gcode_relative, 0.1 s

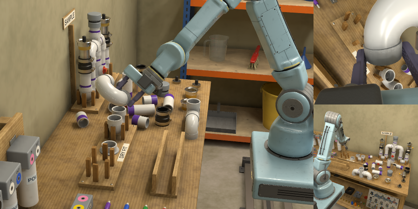R 579 175 236, 61 39 -69, 79 -35 50, 50. Base. Camera 320 1596 903, 11 -90 -42, -99 -14 3

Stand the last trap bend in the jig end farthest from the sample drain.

G91 G1 X3.8 Y-0.7 Z0.0 A-3.0 B-2.6 C2.4 S35.3
